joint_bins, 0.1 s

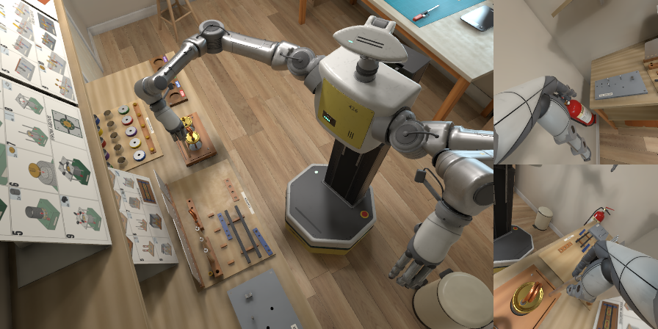R joints 59 83 -52 91 128 -80 -70, 580 -429 1034, 0 0 -100, 0 100 0, 8, tips 16 33 134, 17 68 136, 7 46 78, -11 44 71. L joints 55 129 -26 135 105 -70 56, 424 440 1286, 0 0 -100, -97 -26 0, 104, tips 9 10 133, 25 -112 135, 6 -113 136, -11 -113 131. Torso joints 727. Base. Camera 795 396 2061, -27 -44 -85, -77 63 -8

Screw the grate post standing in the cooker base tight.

128 129 128 129 128 130 130 8 129 131 128 128 124 128 128 128 128 128 128 128 128 128 128 128 128 128 128 255 128 128 128 128 128 128 128 128 128 128 128 128 128 128 128 128
